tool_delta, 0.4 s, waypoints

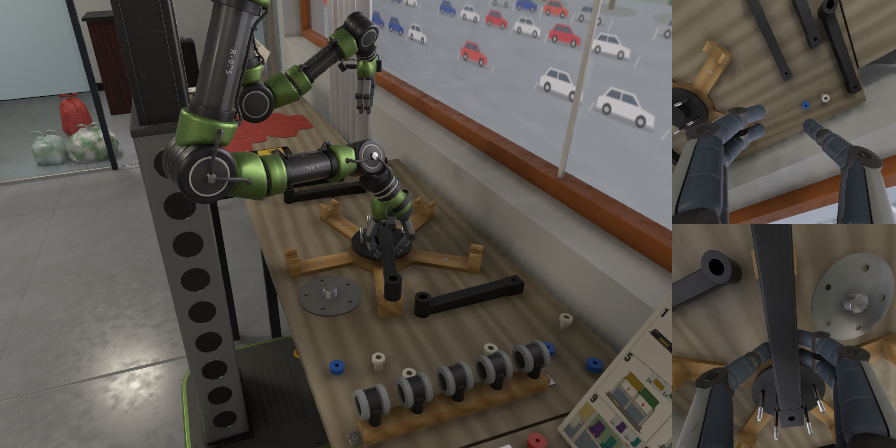R 99 630 959, -6 100 -1, -100 -6 1, 21, tips 0 -19 144, 12 19 146, -12 19 146. L 80 447 1472, 0 100 0, 30 0 95, 41, tips 0 30 145, 12 -29 147, -12 -29 147. Base. Camera 740, -2 50 86, 100 3 0

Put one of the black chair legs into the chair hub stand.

R500500504500501500485t500532484i500471486m500471486 L500500500500500500501t500500500
